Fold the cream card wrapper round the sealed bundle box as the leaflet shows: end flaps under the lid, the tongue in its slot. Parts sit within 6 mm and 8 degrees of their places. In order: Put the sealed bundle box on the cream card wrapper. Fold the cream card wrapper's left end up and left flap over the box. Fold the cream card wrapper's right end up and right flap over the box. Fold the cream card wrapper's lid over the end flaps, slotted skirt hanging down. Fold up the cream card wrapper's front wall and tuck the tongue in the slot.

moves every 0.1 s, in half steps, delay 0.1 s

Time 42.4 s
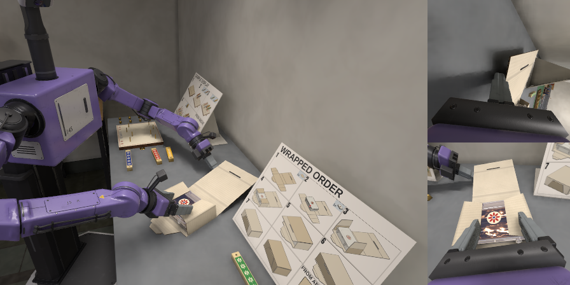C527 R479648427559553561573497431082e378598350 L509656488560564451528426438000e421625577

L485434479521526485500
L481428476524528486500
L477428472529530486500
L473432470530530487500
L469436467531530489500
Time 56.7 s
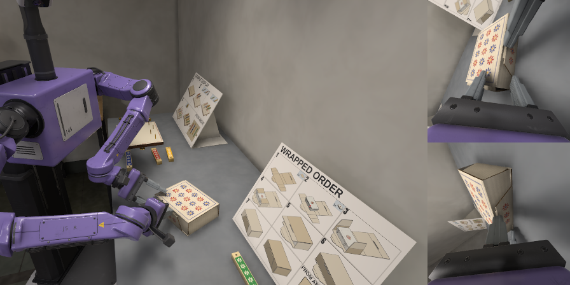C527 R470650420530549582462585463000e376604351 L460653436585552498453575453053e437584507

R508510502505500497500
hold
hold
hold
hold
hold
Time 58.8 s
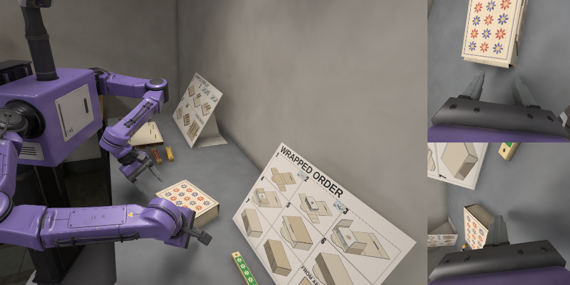C527 R493651401532577556483563424000e392602356 L454650449550586500434538436060e444586527

R552504546466486490500 L531516526472498535500
R552506546466484490500 L531516526472498535500
R548504546468486489500 L532514523474498534500
R526502540479490492500 L530510508481500523500
R500500532 L527506491
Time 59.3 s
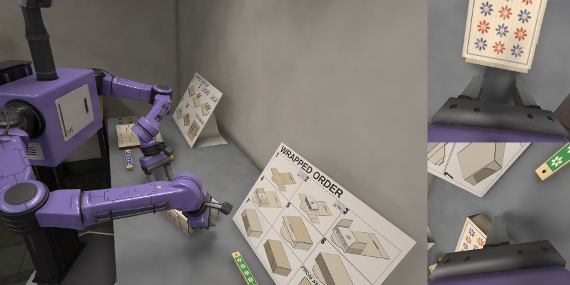C527 R505652411533586539497543410000e405601364 L461653454525595481429505430060e444599547

R482500524e494508497 L522502478
R476500519 L520500475
R482500517500500500500 L515500482
R492502510
R505502497 L493498508
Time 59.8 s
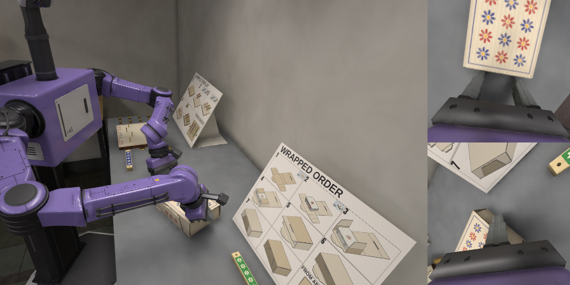C527 R502652415534586537498540408000e405602364 L465654451522595479428502430060e443601546

R517502485 L482496520e497506523
R524494477 L472494528495500496500e494508538
R521488481 L476490526493500492500e493510539
R512488488 L482490517e495504531
hold
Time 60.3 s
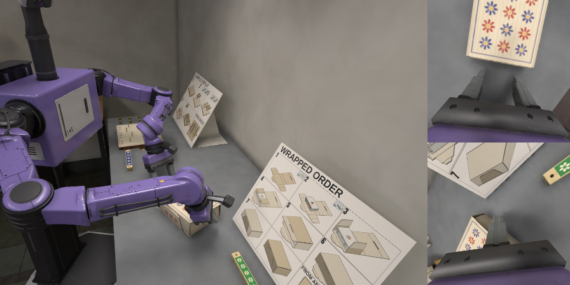C527 R506651412533587538499540409000e407601366 L461652455526594476428502430060e443602551

L497500502499500498500
hold
hold
hold
L500500500
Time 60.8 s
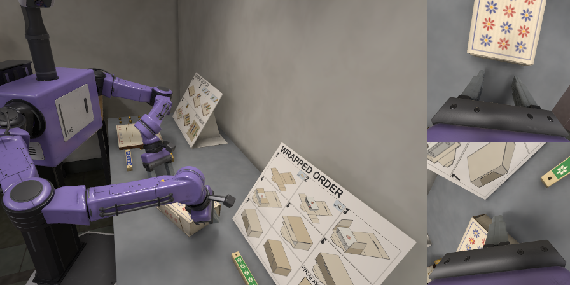C527 R506651412533587538499540409000e408601366 L461652455527593476428502430060e442602553

R497498499 L500498500
R496498500 L498498501
R494496501
hold
hold
hold
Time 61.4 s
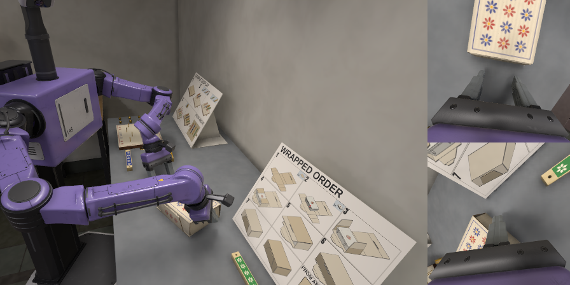C527 R505650412533587538499540408000e407600365 L460652456527593476428502430060e442602553

R494508506 L514506487505500504500
R489516513 L525512476507500508500
R484516516 L528512472507500508500
R484508516 L524506477
R486502515 L517500485
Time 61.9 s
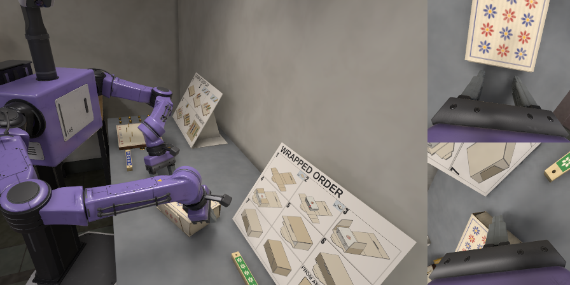C527 R504652414533587538498540408000e406601365 L464653452523595479428502430060e443602548

R489500513 L513498490
R492500510 L508500493
L508498490
hold
L508498493
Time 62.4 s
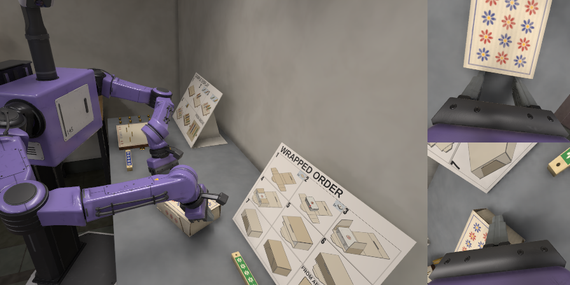C527 R502652415534586537498540408000e405601364 L466654450522595480428502430060e443601545

R493500508
hold
hold
R498502504 L503500501
R502502499 L499500503
R509500492 L493500511
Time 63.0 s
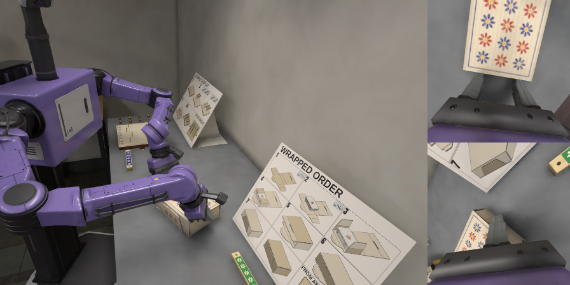C527 R502652415534587537498540408000e405601364 L466653450522595480428502430060e443601545

R518498483 L482498520
R528488472 L467490535495500496500
R532478467 L456480544492500491500
R529472471 L458476543489500490500
R522472478 L465476535490500492500
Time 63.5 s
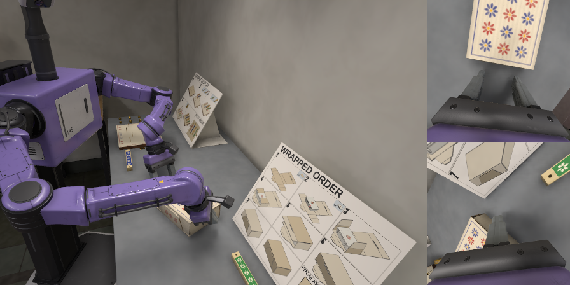C527 R506651411533587538499540409000e408600366 L461652455525594477428502430060e443601552

L480484521
hold
R501500497
hold
hold
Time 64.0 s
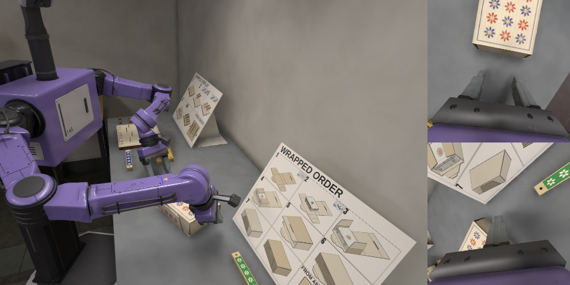C527 R509647408533587538499540409000e409599367 L457649460529592473428502430060e441601559

R489510513506496506500 L513510486508500507500
R479520524513490514500 L527518470519500512500
R473530532518486519500 L539524459524500518500
R472530531520486518500 L539524456523500516500
R473520530514490513500 L531516466516500512500
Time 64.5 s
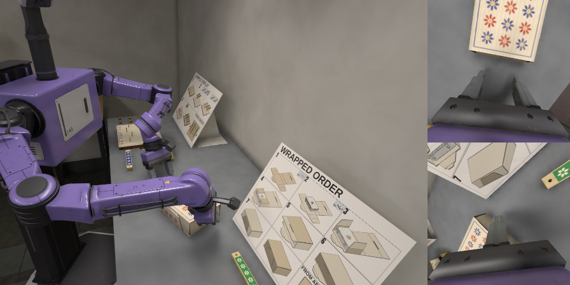C527 R506650412526586544500546411000e410600368 L461651456523596481428504430060e443599550

R478508522 L522506478
R484500516 L514500487
R488498512 L509498492
L506500494
R495500507
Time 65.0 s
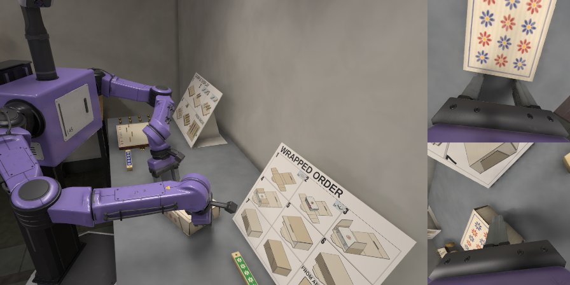C527 R502653416519584550501551414000e410602368 L466653450518598488428505431060e444597540

hold
R497500506501498502500
R499500503 L502500499
R504500500 L499500503
R511500491 L492500510
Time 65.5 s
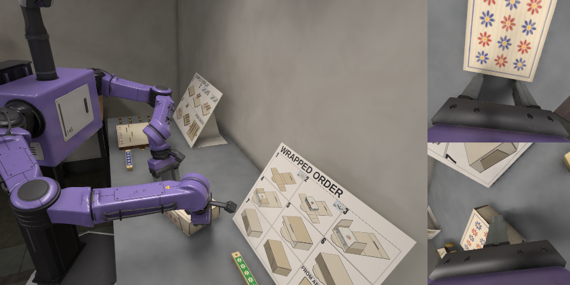C527 R502653416519584550501551414000e410602368 L466653450518598489428505431060e444597540

R519498482500500500500 L482498520497500499500
R528486469495504496500 L468488533491500496500
R533476465492506491500 L458478543483500491500e492516577
R528470469489508490500 L458474543481500488500
R521472476492506491500 L466478536484500488500
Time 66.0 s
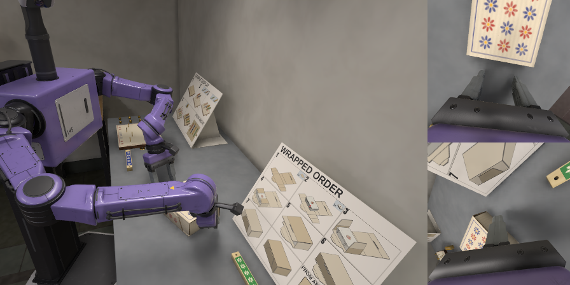C527 R507650411522585548501549413000e412600370 L460651456521596482428503431060e444598548

R512482488495504496500 L481486518
L491494508
L498500501500500500500
hold
hold
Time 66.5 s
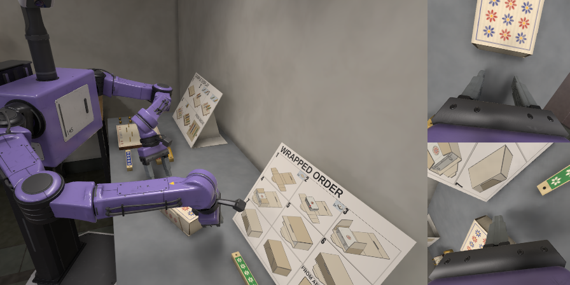C527 R509647408526586545500546411000e412598370 L457649460525594477428502430060e442600557

R493490495499500498540 L495490503
R486480487500500500540 L489480504
R476462475500500500540 L480460509
R466448466500500500532 L470444513
R459436461 L465432516
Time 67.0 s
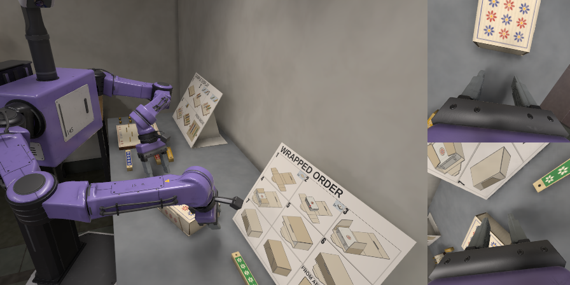C527 R506643406526586544500546411055e410597367 L454644461525594476428502430060e442598558

R455430459 L462426518
R455430459 L463428517
R458436460 L465432516
R466450469 L472446512
R476464479 L480462509
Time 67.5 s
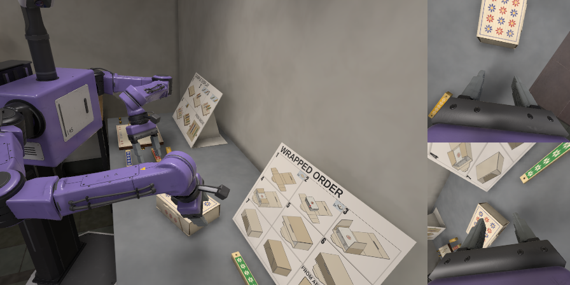C527 R497628397526586544500546411060e401591359 L446629464525594476428502430060e443590560

R487480489 L489480504
hold
hold
hold
hold
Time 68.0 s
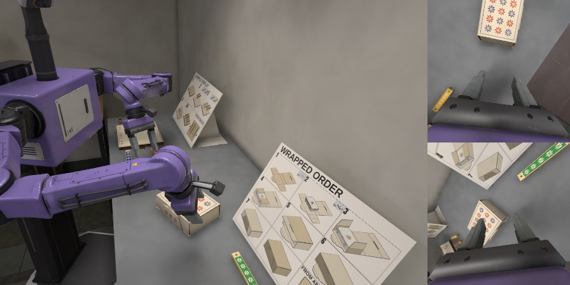C527 R494625395526586544500546411060e398589357 L444625465525594477428502430060e443587560

hold
hold
hold
hold
hold
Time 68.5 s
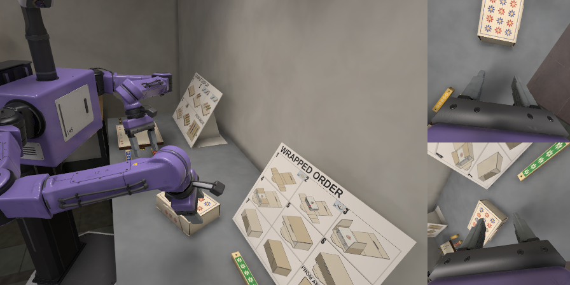C527 R494625395526586544500546411060e398589357 L444625465525594477428502430060e443587560

hold
hold
hold
hold
hold
R500500500
done
